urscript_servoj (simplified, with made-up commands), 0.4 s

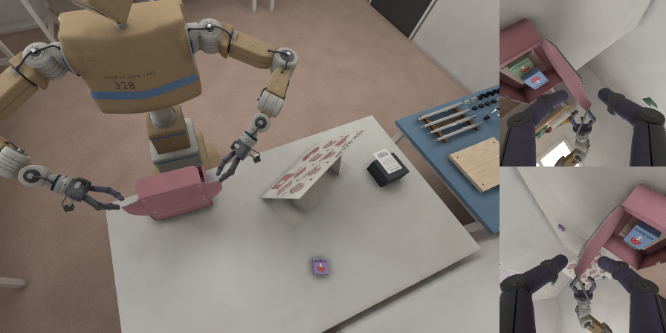R joints 73 56 -80 102 -32 11 -62, 489 -161 227, 38 77 -51, -81 1 -58, 36, tips 0 -26 146, 0 26 147. L joints 68 62 -74 104 -33 11 -64, 481 198 227, 42 -75 -52, 81 5 58, 36, tips 0 27 146, 0 -26 147. Torso joints 519. Base. Camera 892 170 1023, -46 15 -88, 28 96 2
right: servoj([1.2738, 0.9845, -1.3904, 1.7774, -0.5550, 0.1842, -1.0836])
right: rq_move(183)
right: set_thumb([0.000, -0.026, 0.146])
right: set_index([0.000, 0.026, 0.147])
left: servoj([1.1954, 1.0851, -1.2966, 1.8164, -0.5829, 0.1991, -1.1084])
left: rq_move(182)
left: set_thumb([0.000, 0.027, 0.146])
left: set_index([0.000, -0.026, 0.147])
set_torso([0.519])
set_base([0.000, 0.000, 0.0000])

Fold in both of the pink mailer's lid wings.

right: servoj([1.3942, 0.8780, -1.4042, 1.6319, -0.8091, 0.2198, -0.8567])
left: servoj([1.3311, 0.9722, -1.3146, 1.6604, -0.8592, 0.2296, -0.9020])
left: rq_move(183)
